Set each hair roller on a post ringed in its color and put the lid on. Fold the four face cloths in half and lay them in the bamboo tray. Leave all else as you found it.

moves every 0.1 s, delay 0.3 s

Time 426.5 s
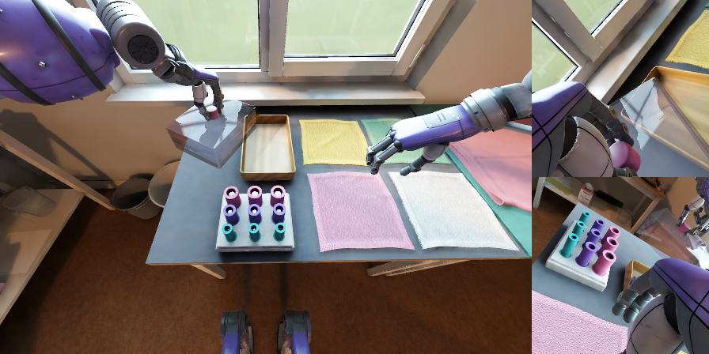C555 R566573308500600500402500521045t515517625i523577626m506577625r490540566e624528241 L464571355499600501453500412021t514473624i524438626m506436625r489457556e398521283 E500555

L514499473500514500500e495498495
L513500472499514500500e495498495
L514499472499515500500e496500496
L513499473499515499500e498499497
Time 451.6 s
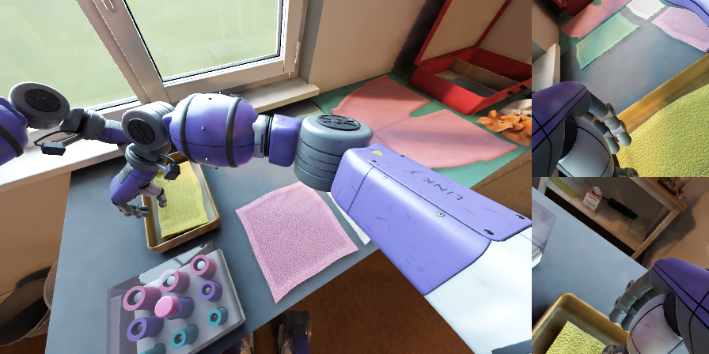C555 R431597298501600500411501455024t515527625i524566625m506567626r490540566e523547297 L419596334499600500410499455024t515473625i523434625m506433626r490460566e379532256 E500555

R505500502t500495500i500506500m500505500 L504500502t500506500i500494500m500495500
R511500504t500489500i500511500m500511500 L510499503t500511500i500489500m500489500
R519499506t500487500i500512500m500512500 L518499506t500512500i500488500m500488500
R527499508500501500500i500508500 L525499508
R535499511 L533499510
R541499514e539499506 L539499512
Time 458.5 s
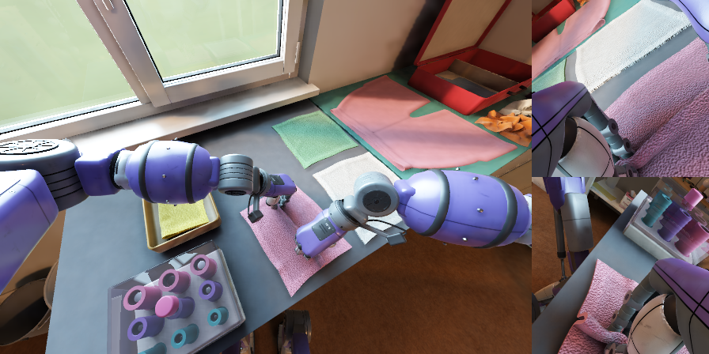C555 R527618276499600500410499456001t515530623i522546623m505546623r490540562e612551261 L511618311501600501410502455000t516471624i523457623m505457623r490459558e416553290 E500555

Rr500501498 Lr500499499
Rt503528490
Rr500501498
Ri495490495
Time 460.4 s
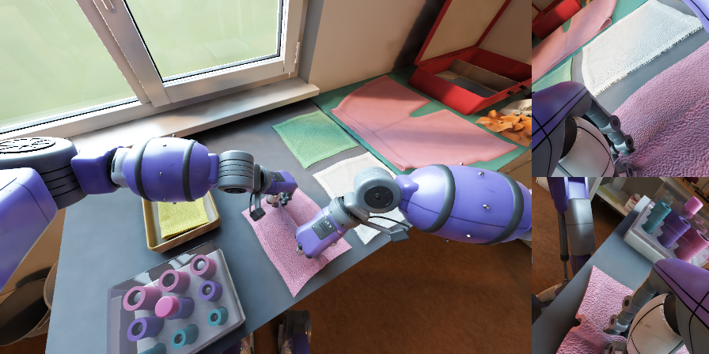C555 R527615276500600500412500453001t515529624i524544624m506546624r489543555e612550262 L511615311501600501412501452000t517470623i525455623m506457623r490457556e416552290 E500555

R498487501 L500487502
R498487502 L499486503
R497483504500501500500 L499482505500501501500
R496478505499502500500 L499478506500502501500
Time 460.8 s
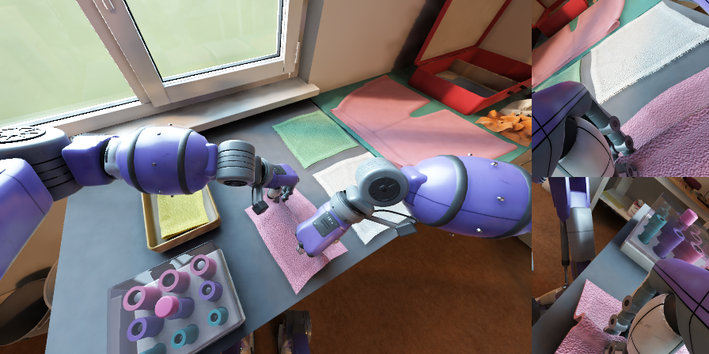C555 R526608276500600500414500450001t515529624i524544624m506546624r489543555e612547263 L511608312500600500414500449000t517470623i525455624m506457623r490457556e416548292 E500555

R496476505500502500500 L499476506500502500500
R495476506500502500500 L497476507500502500500
R493478510500502500500 L495478511500502500500
R490481514500502500500 L492481515
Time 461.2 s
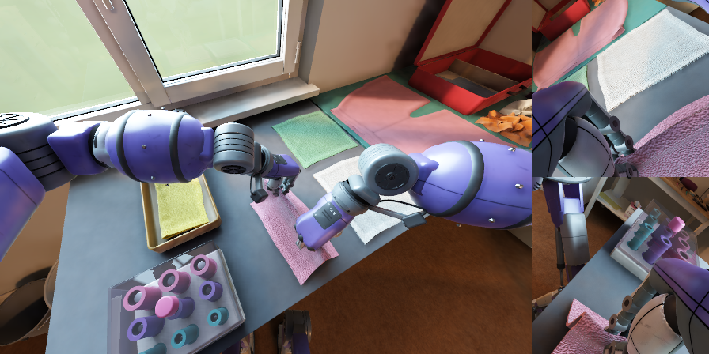C555 R525601277500600500413500451001t515529624i524544624m506546624r489543555e612545265 L511601314500600500413500450000t517470623i525455624m506457623r490457556e415543293 E500555

R487487518 L489487519500501500500e494487499
R486494521e486498519 L487494522e494490498
R484497525500501500500 L484497526
R482499529 L482499529
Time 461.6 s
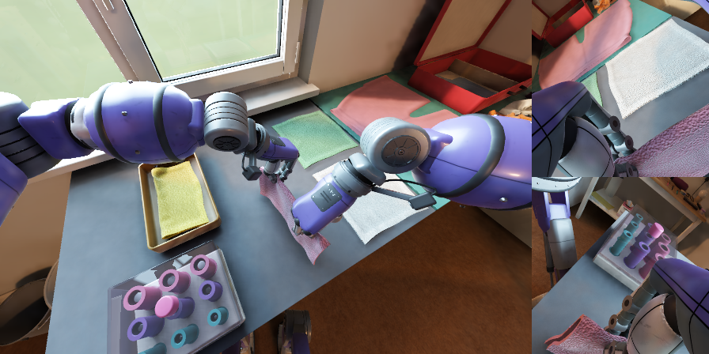C555 R522592281500600500412500453001t515529624i524544624m506546624r489543555e610542269 L509592317500600500412500452000t517470623i525455624m506457623r490457556e413537294 E500555

R480500530 L481499530500501500500
R480499531 L480499531
R481498531500501500500 L480499531
R481499530 L481500531
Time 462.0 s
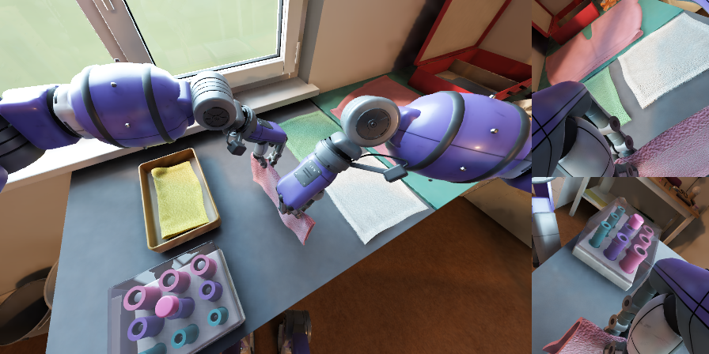C555 R516589291500600500411500454001t515529624i524544624m506546624r489543555e602543278 L503589328500600500412500453000t517470623i525455624m506457623r490457556e410534293 E500555

R480499530e474498519 L481500531
R480499531e474496518 L480500531e504499503
R480499531 L480499531
R481499530501501500500 L481498531501501500500
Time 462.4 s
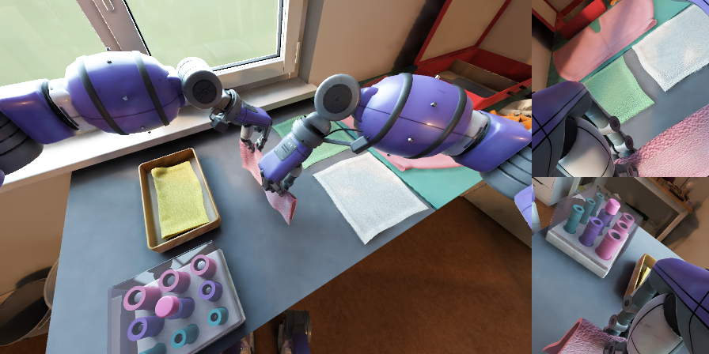C555 R507589305500600499411500455001t515529624i524544624m506546624r489543555e591544287 L494589341500600500411500454000t517470623i525455624m506457623r490457556e410534292 E500555

R482499527 L483499527
R485500523 L486500522
R489500517 L490500517
R494500511 L493500511
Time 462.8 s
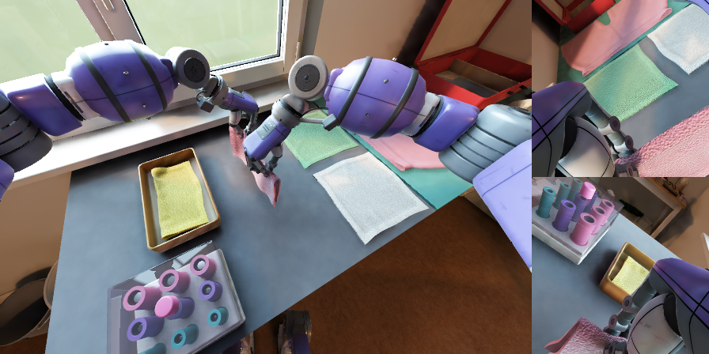C555 R497588320500600499411500455001t515529624i524544624m506546624r489543555e579543295 L485588357500600500411500455000t517470623i525455624m506457623r490457556e412534294 E500555

L497499505
R499500501
hold
R500500500
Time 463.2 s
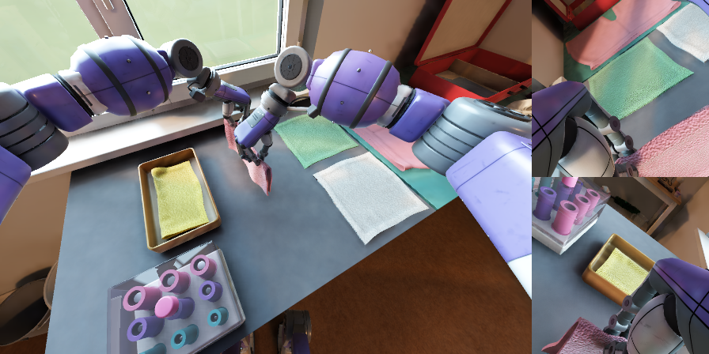C555 R492588328500600500410500455001t515529624i524544624m506546624r489543555e571543298 L480588364500600500411500455000t517470623i525455624m506457623r490457556e416536295 E500555

hold
hold
L499500500
R496500498 L496501498
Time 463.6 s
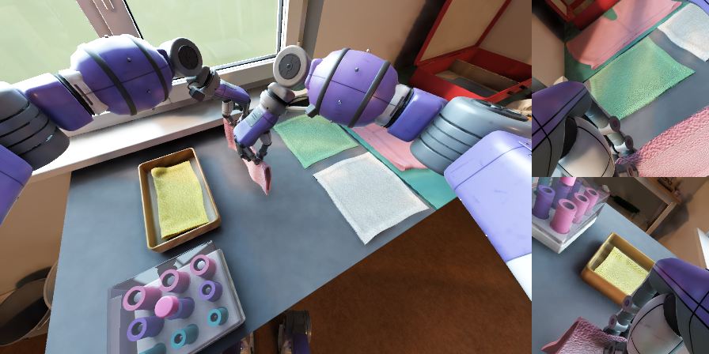C555 R492588328500600500410500455001t515529624i524544624m506546624r489543555e570543298 L480588365500600501411500455000t517470623i525455624m506457623r490457556e416535295 E500555

R491501496 L491502496
R484502492 L484502492499500500500
R477503488e488499503 L477503489e481499489
R473504486 L473504486e477499485
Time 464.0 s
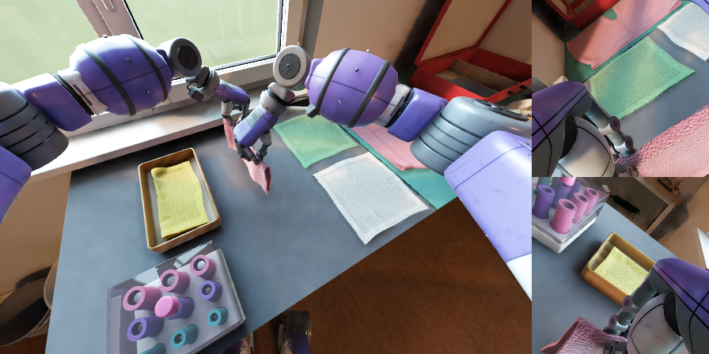C555 R492588328500600500410500456001t515529624i524544624m506546624r489543555e570543298 L479588365500600501411500455000t517470623i525455624m506457623r490457556e415536295 E500555

R471503486 L472504485e476500483
R470504485 L471504485e477501483
R471504486 L471504486499501500500e479501482
R471504486 L471504485e480501481
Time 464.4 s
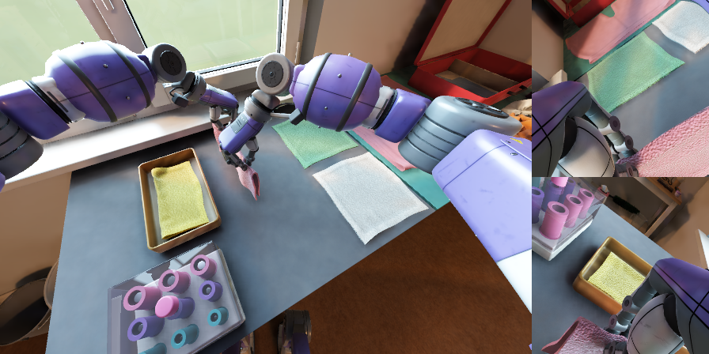C555 R484589324500600500410500456001t515529624i524544624m506546624r489543555e565543300 L471589361500600500411500455000t517470623i525455624m506457623r490457556e407536290 E500555

R471505486 L472505485e481501481
R473506486 L473507486e483501482
R475507487 L474508488
R478507489 L478507489
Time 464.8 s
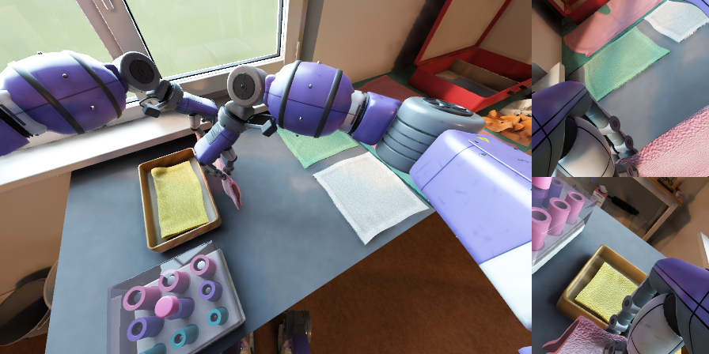C555 R470591317500600500410500456001t515529624i524544624m506546624r489543555e556544301 L457591353500600500410500456000t517470623i525455624m506457623r490457556e397536282 E500555

R479508489 L479508489
R479508489 L479508490
R480508490 L480508490
R481509491 L480508490
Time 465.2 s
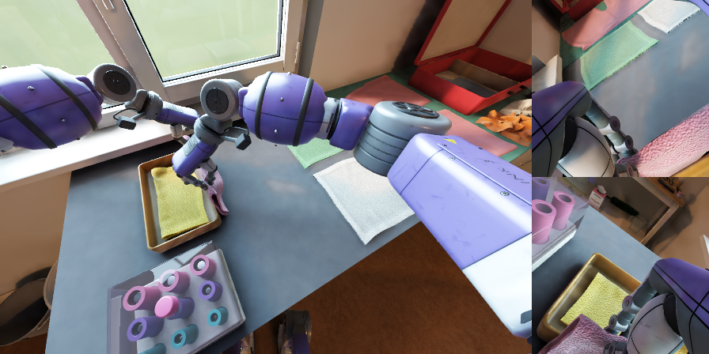C555 R458594312500600500410500455001t515529624i524544624m506546624r489543555e548546301 L446594348500600499410500456000t517470623i525455624m506457623r490457556e391537275 E500555

R480510490 L480509490
R481510490 L482510491
R484509492e486501497 L484510492
R486509493 L485510493
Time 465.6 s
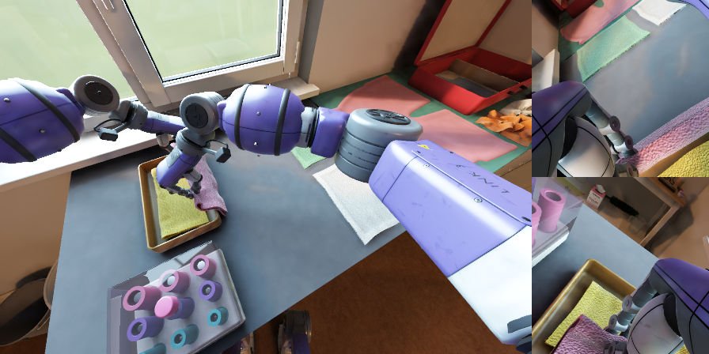C555 R449598307500600500410500456001t515529624i524544624m506546624r489543555e540548300 L437598343500600499410499456000t517470623i525455624m506457623r490457556e386538269 E500555

R487509493 L487509493
R488509494 L488509493
R488508494 L488509494
R488509494 L487509494
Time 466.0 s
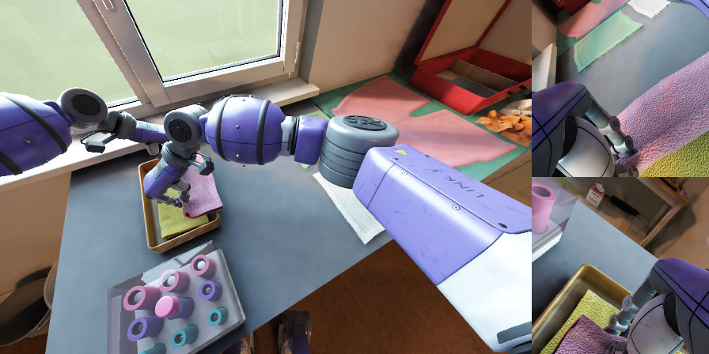C555 R442602303500600500410500455001t515529624i524544624m506546624r489543555e533549299 L429602340500600499410500456000t517470623i525455624m506457623r490457556e384539264 E500555

R489509494 L488508494
R490508494 L490508495
R491507496 L492507496
R492506497 L493506496
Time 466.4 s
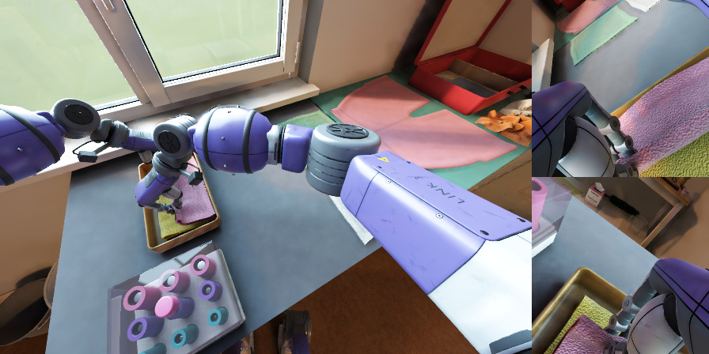C555 R437606301500600500410500455001t515529624i524544624m506546624r489543555e527552296 L425606337500600499410500456000t517470623i525455624m506457623r490457556e382539261 E500555

R494505497 L493505497
R497503498 L496503499
R499501499
hold
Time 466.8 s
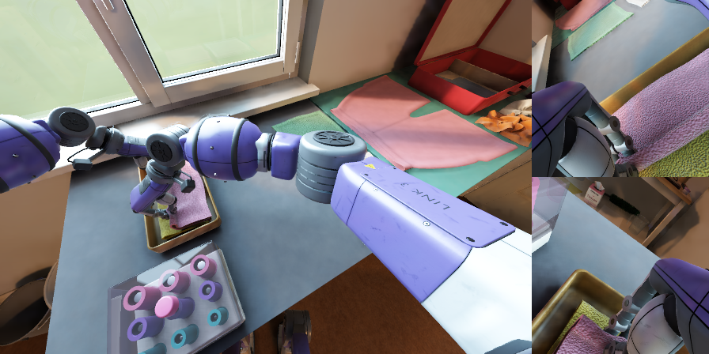C555 R432610299500600500410500456001t515529624i524544624m506546624r489543555e523553295 L420610335500600499410499456000t517470623i525455624m506457623r490457556e381540259 E500555

R500500500
Rt503527491 Lt501475491
Rt502521494i498497498m499496496r501499502 Lt500481494i497503498m500501497r500501502
Rt501508498i500509501m500510500r501499505 Lt499493499i500491502m501487501r500501505
Rt500498500i501518501m501519501r501498509 Lt498502501i500482502m501478502r500502509
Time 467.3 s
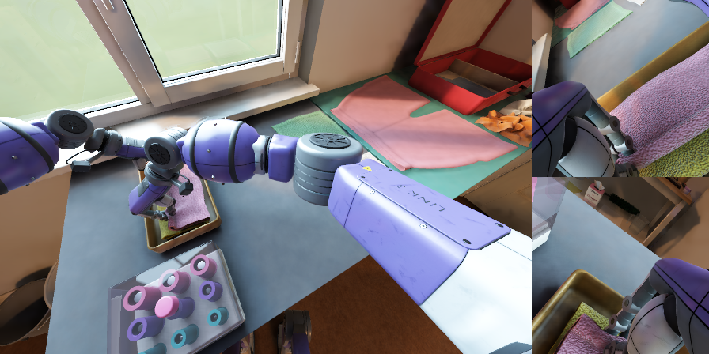C555 R432610298500600500410500456001t515529624i524544624m506546624r489543555e523554294 L419610335500600499410499456000t517470623i525455624m506457623r490457556e381540259 E500555

Rt499495501i500516501m501518501r500498508 Lt498505501i499482501m500481502r500502508
Rt499493502i499515500m501512501 Lt499507501i499486500m499487501
Rt500497501i499506500m500504500 Lt500503501i499494500m500496501
Lt500501500i500499500
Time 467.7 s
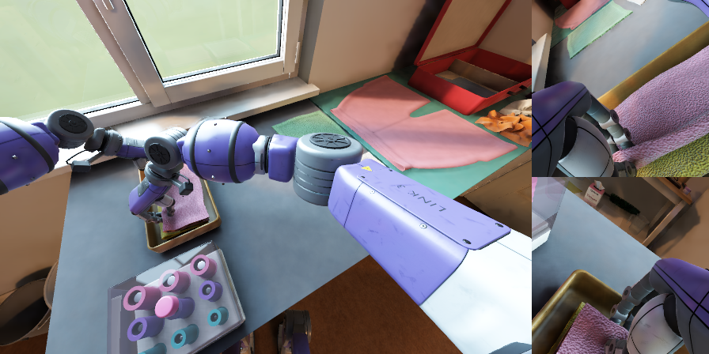C555 R432610298500600500410500456007t516533623i524554625m506556624r490541561e522554294 L419610335500600499410499456007t516467623i525446625m507445624r490459561e381540259 E500555

Rm500499500 Lm500501500
Rt500501500
hold
hold
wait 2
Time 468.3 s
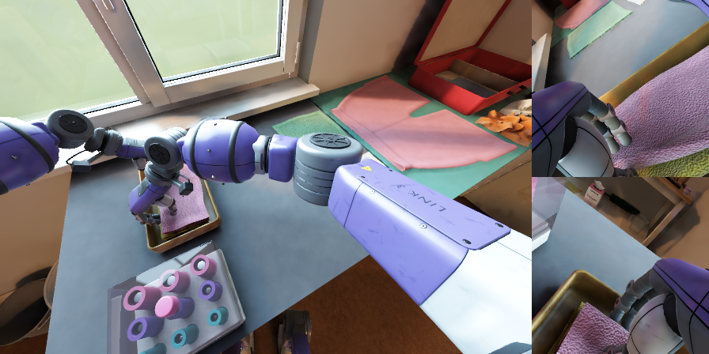C555 R432610298500600500410500456024t515527625i523567625m506566625r490540566e522554294 L419610335500600499410499456024t515473624i524434625m506434625r490460566e381540259 E500555

R500499500
R500495500 L500495499
R500490500 L500490499
R500484500 L500484500e497490497
R500480500 L500479500
R500478500 L499477500
R500478499e501484506 L500479500
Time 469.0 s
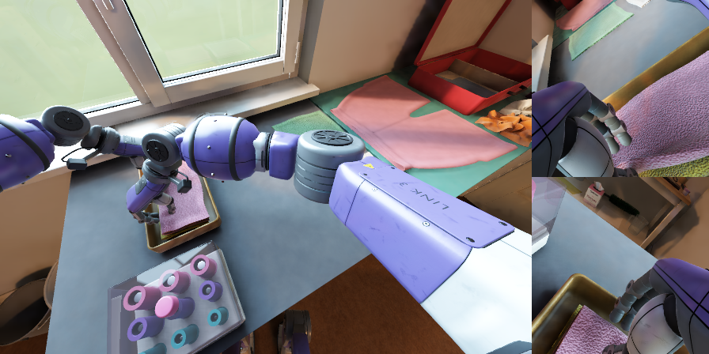C555 R432608298500600500410500456024t515527625i523567625m506566625r490540566e523553295 L419608334500600499410499455024t515473624i524434625m506434625r490460566e381539258 E500555

R499482500e500487504 L500483500
R500487500 L500487501
R500494500 L500493500
hold
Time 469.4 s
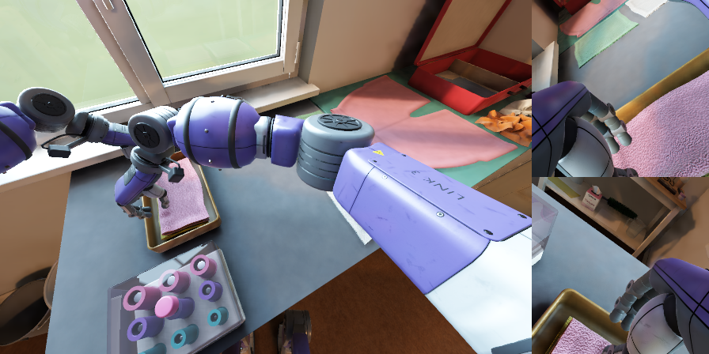C555 R432598298500600500410500456024t515527625i523567625m506566625r490540566e524547297 L419598334500600500410500456024t515473624i524434625m506434625r490460566e380535257 E500555

R500500500
hold
L500501501
L498503502
L496506504
L493511508501500499500
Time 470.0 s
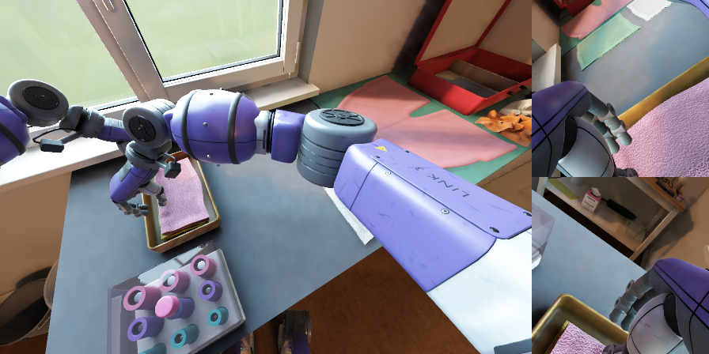C555 R431596298500600500410500456024t515527625i523567625m506566625r490540566e524546297 L419595334500600499410499456024t515473624i524434625m506434625r490460566e379534257 E500555

L491516511
L490520511
L490523510
L493522506
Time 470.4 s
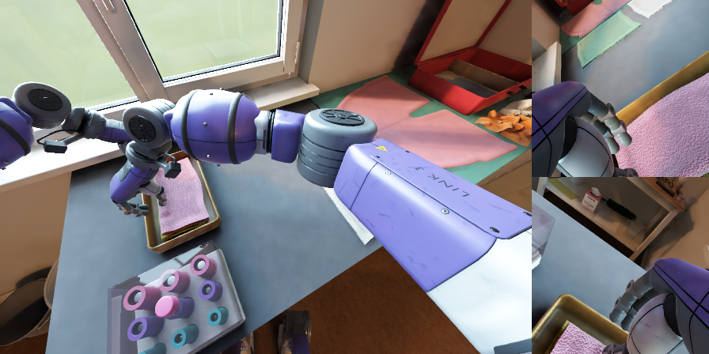C555 R432596298500600500410500456024t515527625i523567625m506566625r490540566e524546297 L417598337500600500410500456024t515473624i524434625m506434625r490460566e380536258 E500555

L497518503
L499514501
L500513500
L500511500
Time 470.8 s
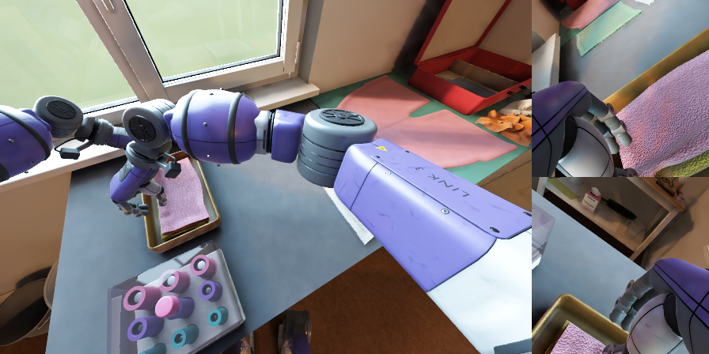C555 R432596298500600500410500456024t515527625i523567625m506566625r490540566e524546297 L413607340501600500410501456024t515473624i524434625m506434625r490460566e383540262 E500555

L501508500
L500505500
L500503500
hold
